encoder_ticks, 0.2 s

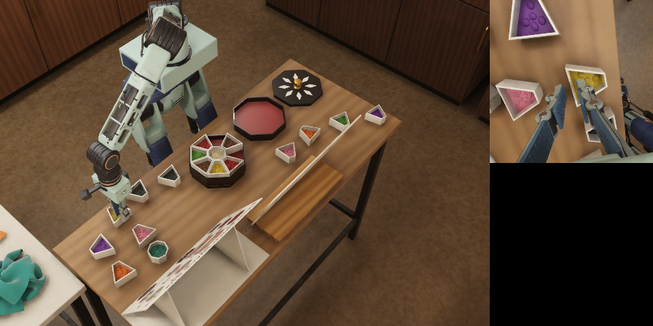R joints 37 58 -37 86 41 51 0, 304 -492 55, -1 1 -100, -100 -5 1, 20. Torso joints 413. Base. Camera 1196 -950 1479, -41 47 -78, 75 66 1
2469,2705,1627,3021,2511,2634,2045,20,413,0,0,2048

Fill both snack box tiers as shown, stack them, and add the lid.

2469,2711,1632,3027,2515,2617,2043,0,413,0,0,2048
